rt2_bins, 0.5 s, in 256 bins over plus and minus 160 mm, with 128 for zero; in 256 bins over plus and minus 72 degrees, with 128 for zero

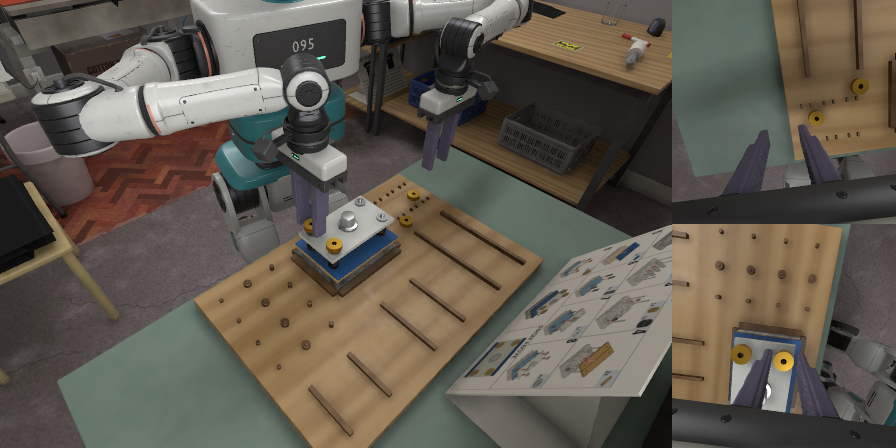R 422 -135 123, 0 0 -100, -98 -20 0, 34. L 359 212 103, 0 0 -100, 20 -98 0, 42. Base. Camera 890 -369 619, -62 38 -69, 51 86 1

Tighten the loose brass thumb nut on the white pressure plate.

0 128 128 128 128 128 234 187 128 128 128 128 128 128 171 128 128 128
